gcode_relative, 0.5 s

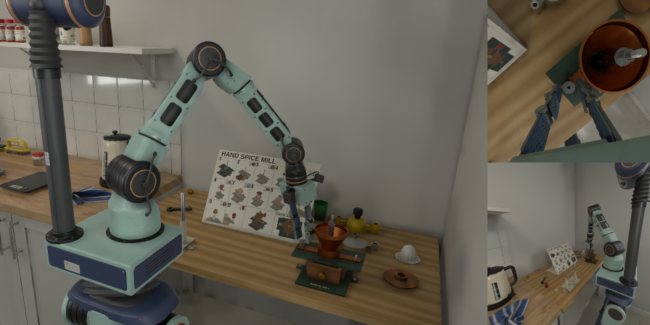R 391 -359 121, 14 -15 -98, -41 -91 8, 33. Base. Camera -745 -656 706, 87 39 -29, 42 -91 3

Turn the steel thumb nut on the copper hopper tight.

G91 G1 X0.8 Y0.0 Z0.5 A-0.3 B11.2 C54.7 S33.4
